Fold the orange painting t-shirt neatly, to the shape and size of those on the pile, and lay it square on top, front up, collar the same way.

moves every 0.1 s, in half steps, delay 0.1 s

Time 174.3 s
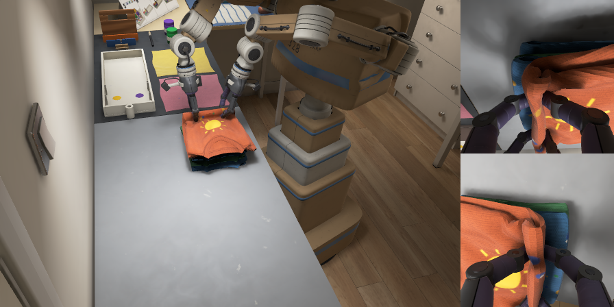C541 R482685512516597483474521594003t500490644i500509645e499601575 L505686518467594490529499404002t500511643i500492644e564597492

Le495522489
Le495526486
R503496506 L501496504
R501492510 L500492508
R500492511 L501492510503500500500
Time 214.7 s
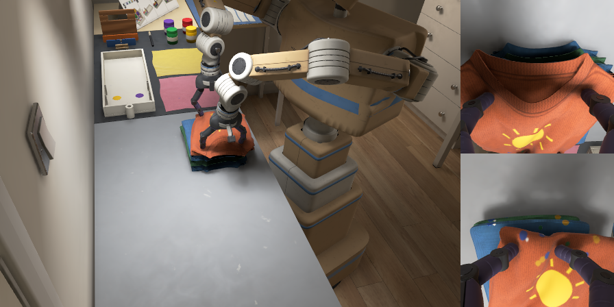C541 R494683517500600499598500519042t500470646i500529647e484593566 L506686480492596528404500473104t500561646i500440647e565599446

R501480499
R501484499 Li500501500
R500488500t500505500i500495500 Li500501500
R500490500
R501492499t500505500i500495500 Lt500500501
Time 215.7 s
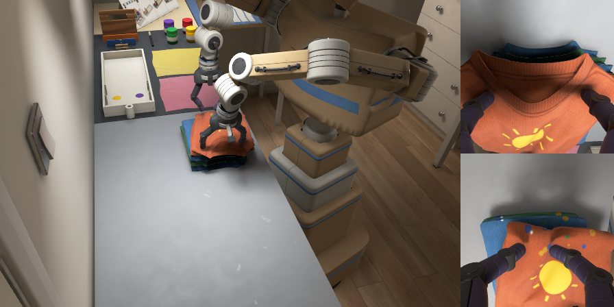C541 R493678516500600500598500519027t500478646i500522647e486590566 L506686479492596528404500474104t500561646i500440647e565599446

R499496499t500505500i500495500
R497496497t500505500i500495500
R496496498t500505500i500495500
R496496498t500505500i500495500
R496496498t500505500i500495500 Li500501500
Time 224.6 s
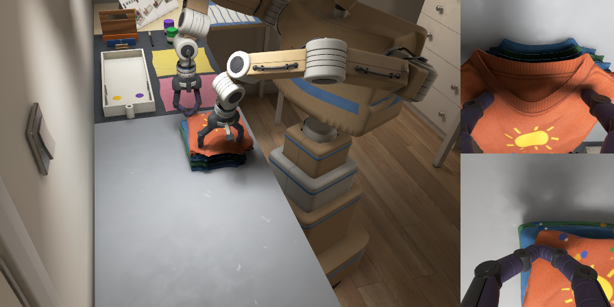C541 R476683514499600500596501527000t500497644i500506646e484594565 L504686481491596527405500470104t500560646i500440647e564600448

R508480500500506500500
R510482502500510500500
R515484505500512500500i500461471
R523486503500516500500t500513491i500474483
R528488504501522499500t500488500i500504498
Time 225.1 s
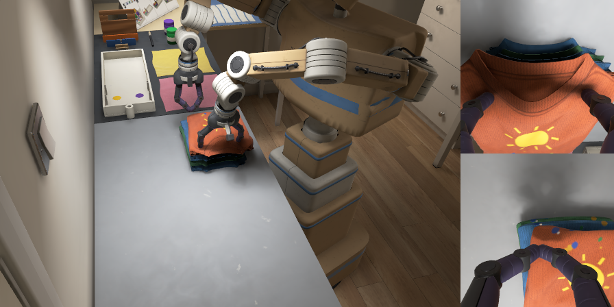C541 R478678514499600500598501520000t500497644i500506646e485591566 L504686481491596527405500470104t500561646i500440647e564600448

R532490505501528499500t500470502i500526501e504492499
R537490507500530500500t500471502i500530503e507484502
R542488507500534500500i500524502e507486502 Lt500500501
R545488507500536500500t500493500
R546492508500538500500t500499500
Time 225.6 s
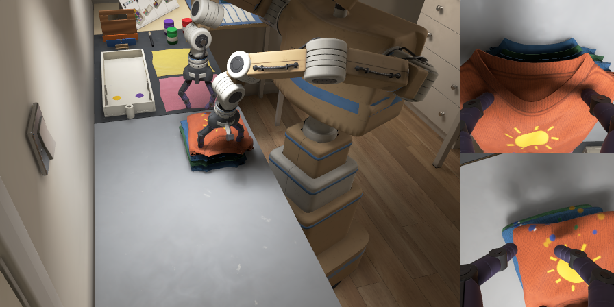C541 R486676516499600500600501496048t500466646i500531647e486588567 L504686481491596527405500470104t500561646i500440647e564600448

R545492507500538500500i500501500
R546494508501538499500t500501500e506492495
R545494507501536499500i500499500e511482495
R544494505501534499500e510488490 Lt500501499
R541496505500534497500t500501500e504496493
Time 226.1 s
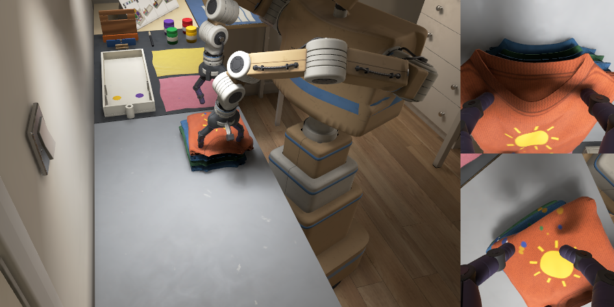C541 R497675517499600500593501463052t500465646i500534647e488586567 L504686481491596527405500470104t500560647i500440647e564600448

R541498505499532499500e502502493
R540498504500530500500
R542498504500532500500
R544498503500532500500
R545500504500534500500
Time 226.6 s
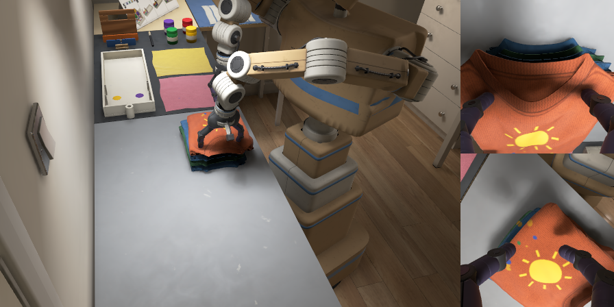C541 R507675519499600500578501438051t500466646i500534647e489585565 L504686481491596527405500470104t500561646i500440647e564600448

R544502503501534499500
R544502503500532497500 Li500501500
R542502501499532499500
R541502503500530500500
R538504502500528500500
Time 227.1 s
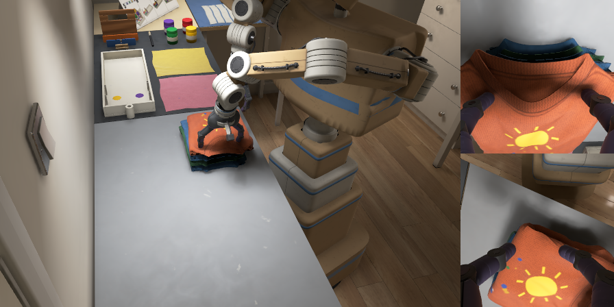C541 R518675519500600500557500418051t500466646i500534647e490585560 L504686481491596527405500470104t500561646i500440647e564600448

R534504501501526499500
R530504499501522499500
R524504499500518500500
R520506501500514500500
R516506499499510499500 Li500500501
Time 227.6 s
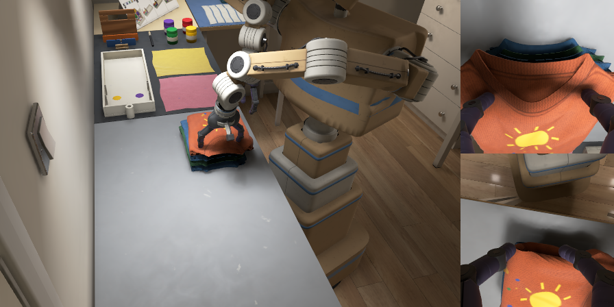C541 R526677519500600501537501407051t500466646i500534647e493586555 L504686481491596527405500470104t500561646i500440647e564600448

R511508497499508499500 Lt500501501
R510510499500508500500e503502492
R508510500500508500500 Li500500499
R508512500500506500500 Lt500499500i500500499
R507514499500504500500 Lt500494500i500508501
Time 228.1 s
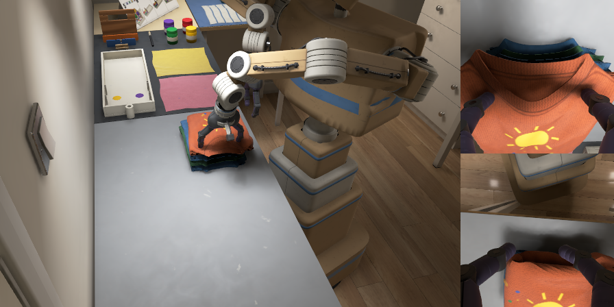C541 R528680519500600501530501404051t500466646i500534647e494587552 L504686481491596527405500470104t500561647i500440647e564600448

R506518497 L503500500t500488501i500515502
R504516499500502500500 Lt500491500i500512501
R503508500 Lt500495500i500506500
Li500501500
hold
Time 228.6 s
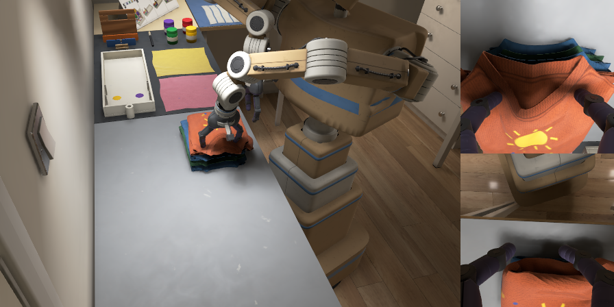C541 R529684518500600501527501404051t500466646i500534647e493590550 L504686481491596528405500470086t500552647i500450648e564600448

R503498500
Li500500499
hold
Lt500499499
Lt500498500
Lt500498500
hold
Rt500505500i500495500 L504498502
R501498501499502501500 L504488502t500499500i500499500
Rt500505500i500495500 L503478500t500502500i500497500
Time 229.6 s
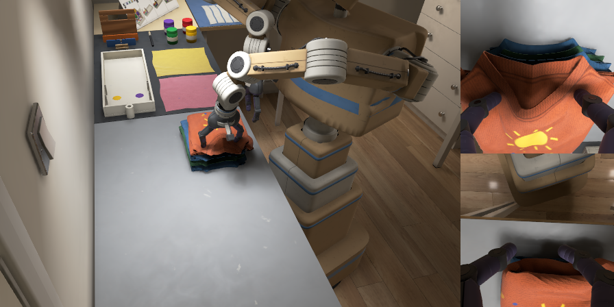C541 R529684518500600501527501404046t500469646i500532647e493590550 L504686481491596527405500470086t500552646i500449647e564600448

R503498500499502501500t500505500i500495500 L503472500501500501500t500504500i500496500
Rt500505500i500495500 L503472500t500505500i500496500
Rt500505500i500495500 L504474499
Rt500505500i500495500 L504476502
R503496503t500505500i500495500 L504480502
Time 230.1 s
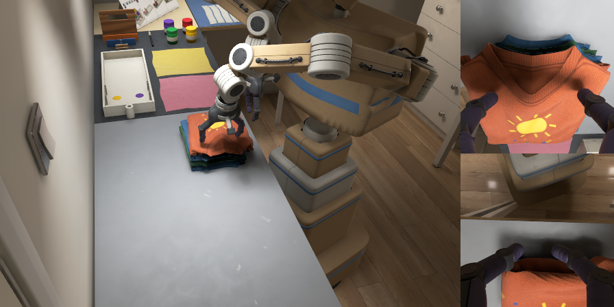C541 R529684518500600500526500403031t500477646i500524647e494590550 L504680481491596528405499470095t500557646i500445647e565596447

Rt500505500i500495500 L504482502t500493500i500504500
R501498501t500505500i500495500 L504486502501498499500i500505500
Rt500505500i500495500 L507488502500494497500
Rt500505500i500495500 L510490502500490497500t500499500i500505500
Rt500505500i500495500 L513490502500486497500i500505500
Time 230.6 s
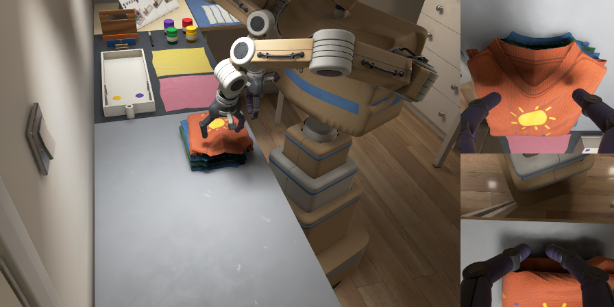C541 R529684519500600500526500403018t500484646i500518647e493590550 L505677481491596528405500468085t500550646i500448647e566594447

Rt500505500i500495500 L514490503500482497500t500499500i500505500
Rt500505500i500495500 L518490505500480497500t500497500i500505500
Rt500505500i500494500 L520492506502476496500t500496500i500505500
Rt500505500i500494500 L522492506503472494500i500505500
R501498501t500504500i500494500 L524492508503470494500t500497500i500505500
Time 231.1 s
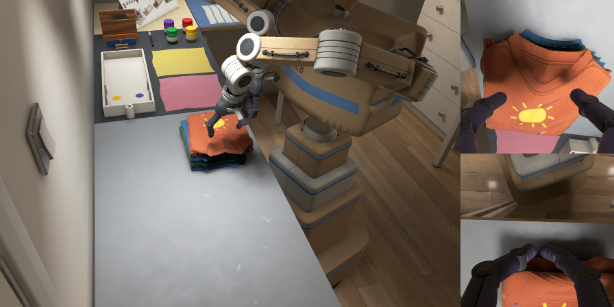C541 R529684519500600500526500403001t500492646i500510647e493590550 L509675482489596527413504451074t500547646i500456647e568593444

Rt500503499i500495498 L525492506502470493500i500505500
R503498503t500512494i500482491 L527494508502470493500t500497500i500505500
Rt500509496i500486494 L527496505503468494500t500497500i500505500
Rt500504499i500494498 L527496508503468494500t500496500i500505500
R501498501t500503499i500495498 L527494508503468494500t500495500i500505500
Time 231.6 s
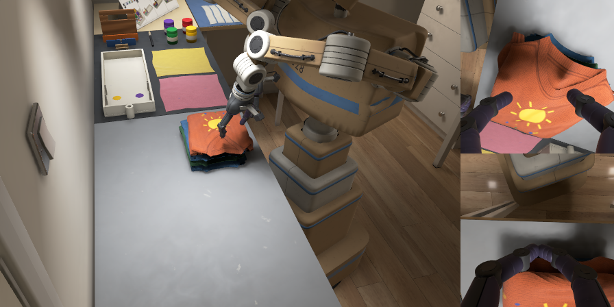C541 R529684519500600500526500403000t500495646i500507647e493590550 L515674483486596525431509429063t500543646i500463647e571593439

L525496506503470494500t500495500i500505500
Rt500503498 L525496506504472496500t500495500i500505500
L527498508504472496500t500495500i500505500
R501498501 L527500508504472496500t500495500i500505500e507502487
R500498503i500495498 L528502509504470496500t500495500i500505500
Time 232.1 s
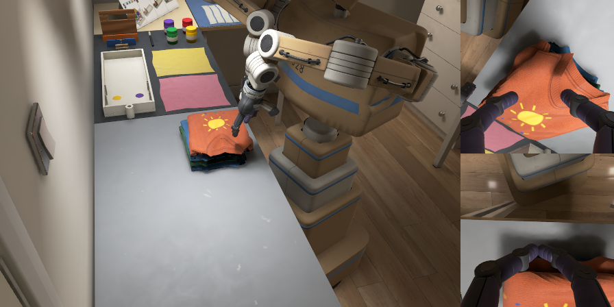C541 R529684519500600500526500403000t500494646i500507647e493590550 L520673485484596524450513414050t500536646i500469647e573594434

L531502512506468495500t500495500i500505500
R501500504 L534504512506468495500t500494500i500505500
Rt500503499i500496498 L534504512506468495500t500494500i500505500
R500500503 L534506512504466496500t500494500i500505500
R500500503 L534506512506466497500t500494500i500505500
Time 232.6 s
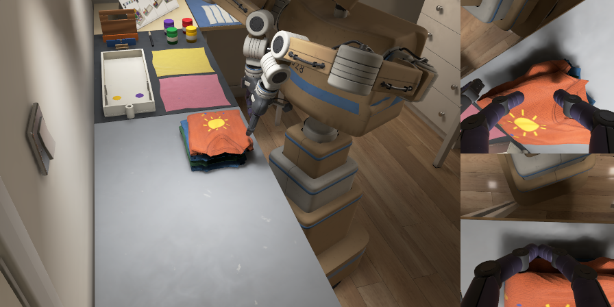C541 R529685520500600500526500403000t500494646i500507647e493590550 L528675488480595524479520404032t500527646i500477647e575595431

R500500503t500502498 L532508514506468497500t500494500i500505500
R500500503 L528508512506472497500t500494500i500505500
R500502503 L525510512504476496500t500494500i500505500
R500502506 L522510509503478497500t500494500i500505500
R500502506 L517510509503482500500t500494500i500505500
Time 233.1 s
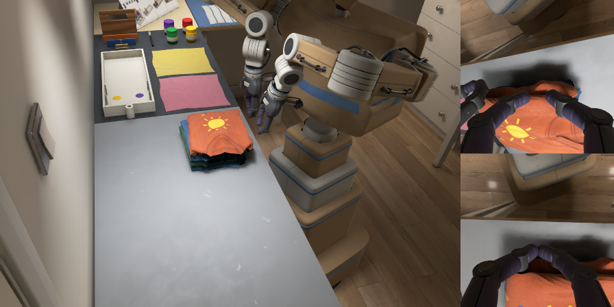C541 R528686520500600500526500403000t500493645i500507647e492591551 L535678491477595522506524403016t500517646i500485647e575597429

R500502503 L513510507503486500500t500494500i500505500
R500504503 L508510506501490499500t500494500i500505500
R500504503 L504512504500492500500t500494500i500505500
R500506503 L503514503500494500500t500494500i500506500
R500506503 L503516503500494500500t500497499i500504499e494506505
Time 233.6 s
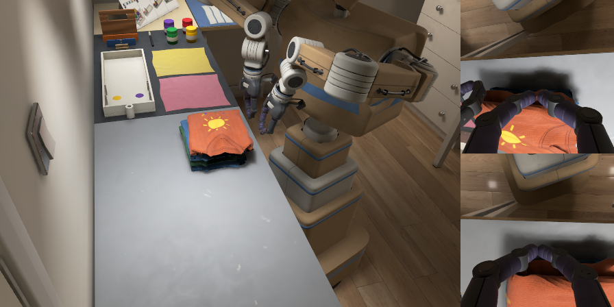C541 R528687521500600500526500403000t500493645i500507647e492592551 L537681492475594521516525405001t500509646i500491647e574599430

R500508503 L503518503t500488494i500518491
R500508503 L503518503500496500500t500491496i500514494
R500510503 L504520502500496500500t500496499i500506498
R499510501 L503520503t500497499i500505498
R499510501 L503522503500498500500
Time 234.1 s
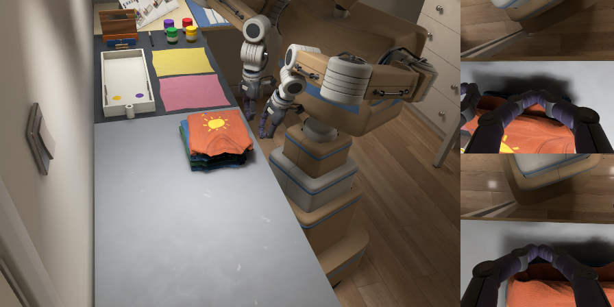C541 R527690521500600500526500403000t500493645i500507647e491594550 L537687492474594520520525405000t500506646i500493647e572602431

R498508504 L501522501t500497498i500505498
R500504503i500497498 L503512500
hold
L501498501
L501498501
Li500504498
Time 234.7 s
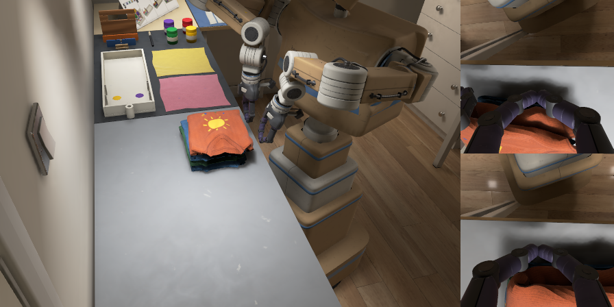C541 R526692521500600500526500403000t500494645i500507646e490596550 L537691493474595520521525405000t500506646i500493647e571605432

hold
R501498501
L501496501t500498499
Rt500502499
R501498501 Lt500498498
L501498501
hold
R500498500 L500498500t500497499
R496498498 L497500500
R490498498 L493500498
R490496498 L490500498
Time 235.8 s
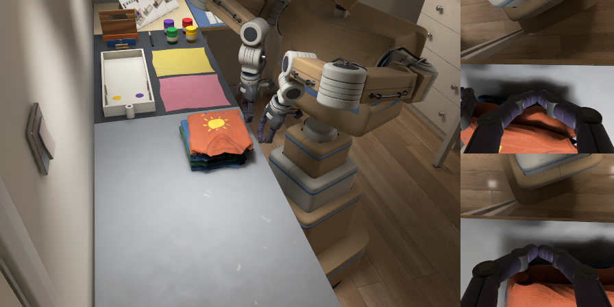C541 R526692521500600500526500403000t500494645i500507646e490596551 L537691493474595520521525405000t500507645i500494646e570605432

R490496498 L490500498
R492496497 L493500498
R493498498 L494498500
R493498498 L496498498
R493496498t500506497i500491496 L496498498t500498499i500503498
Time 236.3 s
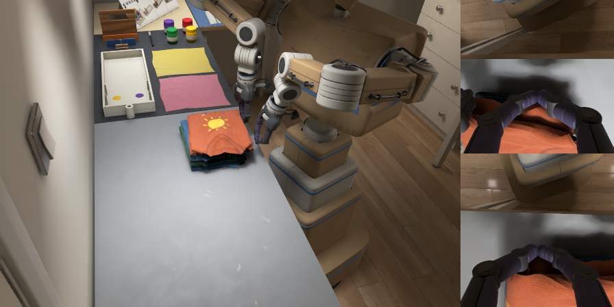C541 R523692521500600500526500403000t500494645i500507646e489596552 L534691492474595520521525405000t500507645i500494646e570606432

R493496498t500517491i500475486 L496498498
R493496498t500527483i500463473 L494498500
R496496498500498500500t500528482i500461470 L496498498
R496496498i500461471 L496498498
R496494498 L497498500t500494497i500509496
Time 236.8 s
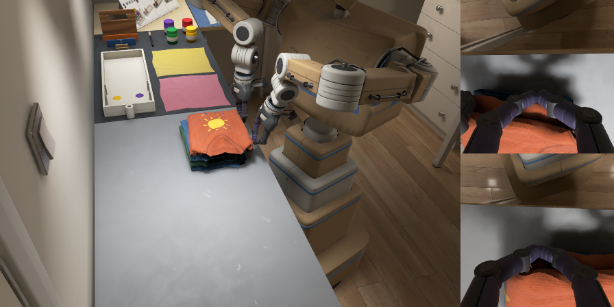C541 R521691520500600500527500404000t500496644i500506645e488596554 L532691491474595520521525405000t500507645i500493646e570606432

R494494500500498500500 L497498500t500483491i500525486
R494494500t500527483i500460471 L497496500t500473483i500537473
R494496500499498501500 L497496500t500472482i500539471
R496494498499496501500 L499496499
R497494500i500459470
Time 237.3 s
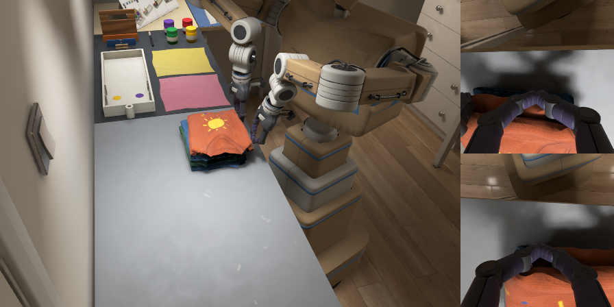C541 R519691520500600500528500404000t500497644i500507646e487596555 L531691491474595520521525405000t500504644i500495645e570606432

L500496500
Lt500472482i500540470
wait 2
L503498500i500540470
R507498502
R514496503
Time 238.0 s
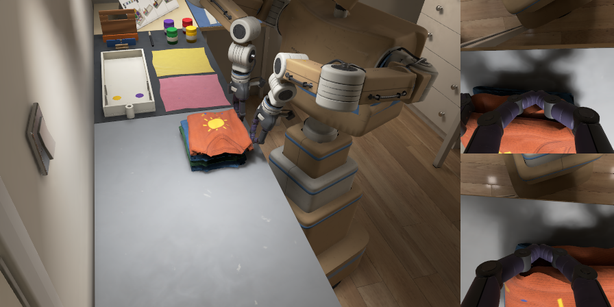C541 R518690520500600499529500404000t500497644i500506646e487596555 L531691491474595520521525405000t500504644i500494646e570606432

R520494506
R518490508
R517490506
R513488505
R508482503 Lt500473482
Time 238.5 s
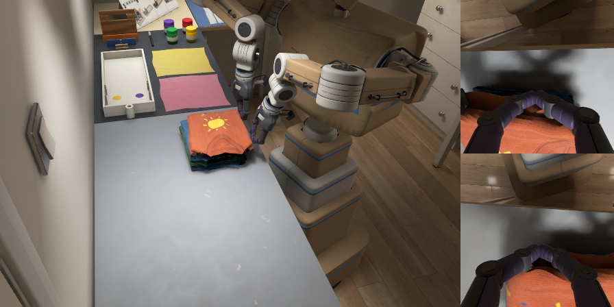C541 R521689521499600499529499404000t500497644i500506646e488595554 L531691491474595520521525405000t500504644i500494646e570606432

R503476503
R500468503
R499462501e508470517
R499460501t500522486i500465476
R499466501t500516491i500473484
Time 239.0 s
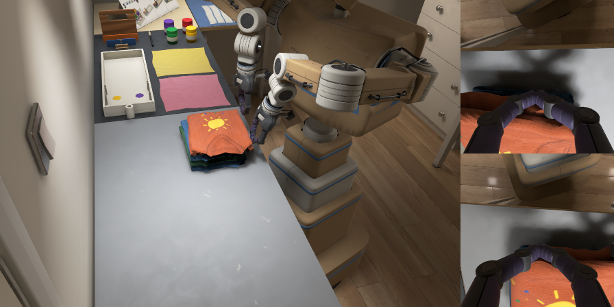C541 R522683521499600499529499404000t500497644i500506646e490589557 L531691491474595520521525405000t500504644i500494646e570606432

R494474500t500509494i500482490
R487484498t500502498i500492496
R479490495t500499499i500498499
R468494495
R458494490
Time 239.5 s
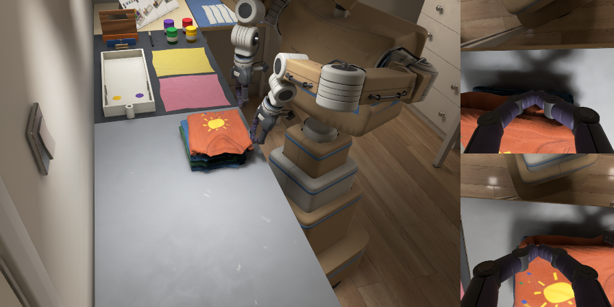C541 R519677521500600499529499404000t500494645i500507646e490586561 L531691491474595520521525405000t500504644i500494646e570606432

R451496489501502501500
R445496486
R441496487500502500500
R444494487499502501500
R447496487499502501500
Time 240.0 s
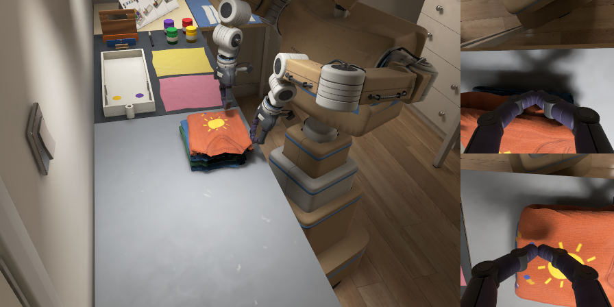C541 R505677518500600500528500404000t500493645i500507646e487588565 L531691491474595520521525405000t500504644i500494646e570606432

R451496489
R456496489500504503500
R465498492
R472502494500504500500e502502493
R478506494
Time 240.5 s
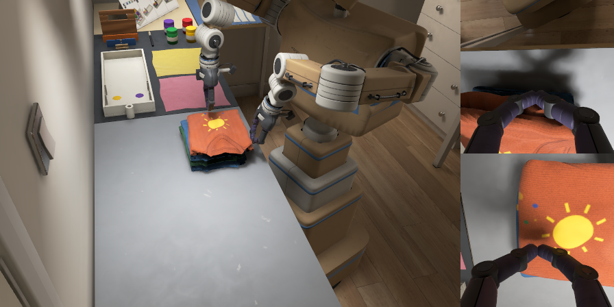C541 R493676515500600500526500403000t500493645i500507646e486589566 L531691491474595520521525405000t500504644i500494646e570606432

R479510495499504501500
R483514497500504503500
R489516497
R494516497i500497499
R499516499
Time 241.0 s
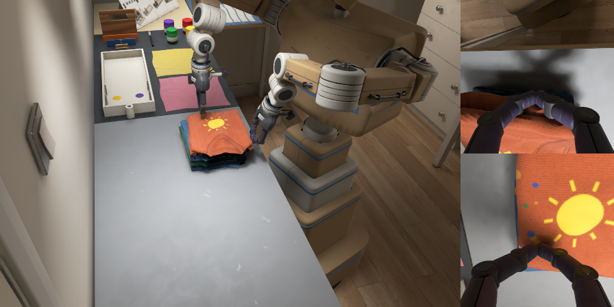C541 R487680514500600500523500403000t500493645i500507646e486591564 L531691491474595520521525405000t500504644i500494646e570606432

R500518500
R501516501
R501512501t500512495i500483492
R503508500t500522487i500469479
R503504500t500528482i500462470
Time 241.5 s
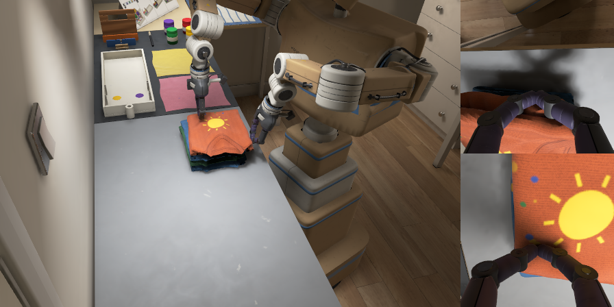C541 R486685513499600500523500403000t500494644i500506646e485594563 L531691491474595520521525405000t500504644i500494646e570606432

R503502500i500461470
R503502500
R503502500
hold
Rt500527483
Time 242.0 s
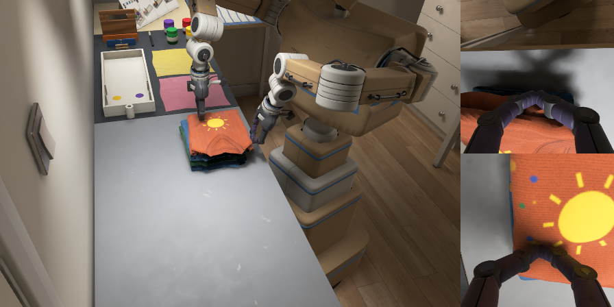C541 R486686513499600500523500403000t500496644i500506645e484595563 L531691491474595520521525405000t500504644i500494646e570606432

Ri500460470
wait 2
R501500501
R500500500
R497500500 L500498500
R497500500
R496498498500498500500 L500498500
R496498498
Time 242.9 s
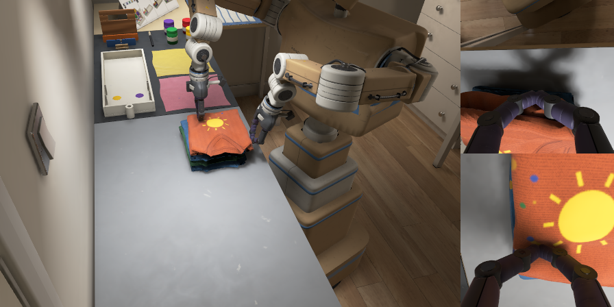C541 R486686513500600500523500403000t500497644i500506646e484595563 L530691491474595520521525405000t500504644i500494646e570607432

R493500498500498500500 L500496500
R493500498500498500500 L500496500
R494498500
R494498500499498501500 L500498500
R494500500499496501500 L500498500
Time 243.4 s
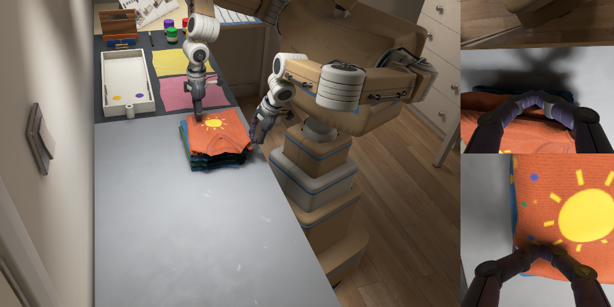C541 R484686513500600500525500403000t500497644i500506646e484595563 L530691491474595520521525405000t500504644i500494646e570606432

R493500498 L500498500
L500496500
R494498500 L500496500
R497500500500498500500
R497500500
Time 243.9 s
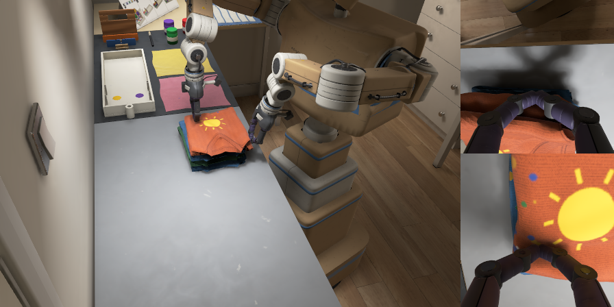C541 R482686512500600500527500404000t500497644i500506646e484596563 L529691491474595520521525405000t500504644i500494646e570606432

hold
hold
hold
R500494500501500501500
R500488500 L500498500
R501484501
